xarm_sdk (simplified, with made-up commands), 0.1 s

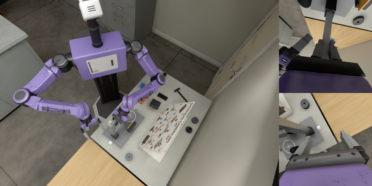R 510 -169 165, 48 13 -87, 25 -97 0, 94. L 527 -44 196, 40 -59 -70, 83 56 0, 24. Base. Camera 812 -30 1166, -43 20 -88, 34 94 5
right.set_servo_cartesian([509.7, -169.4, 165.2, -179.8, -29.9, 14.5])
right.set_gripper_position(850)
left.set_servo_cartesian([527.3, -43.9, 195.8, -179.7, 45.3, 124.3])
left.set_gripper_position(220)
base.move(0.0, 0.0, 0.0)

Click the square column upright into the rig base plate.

right.set_servo_cartesian([509.3, -169.1, 165.4, -179.8, -30.0, 14.5])
left.set_servo_cartesian([527.6, -43.9, 190.1, -179.7, 45.4, 124.2])
left.set_gripper_position(3)
base.move(-0.1, 0.0, 0.0)
